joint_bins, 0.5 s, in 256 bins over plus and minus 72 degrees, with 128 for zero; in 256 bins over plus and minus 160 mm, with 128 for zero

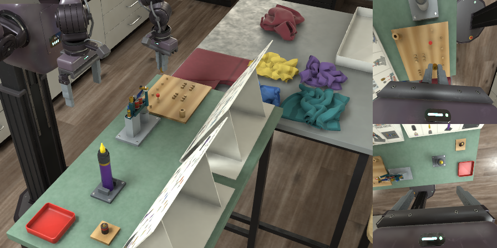R joints 163 36 -146 101 -84 51 129, 441 -288 328, 0 0 -100, 0 -100 0, 110. L joints 126 41 -120 119 -74 21 62, 420 172 134, -1 1 -100, -98 20 1, 12. Torso joints 752. Base. Camera 1134 -1083 1047, -34 69 -63, 90 44 0

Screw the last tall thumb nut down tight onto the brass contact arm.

128 128 128 128 128 128 128 255 134 106 132 117 133 142 204 14 127 128 128 128
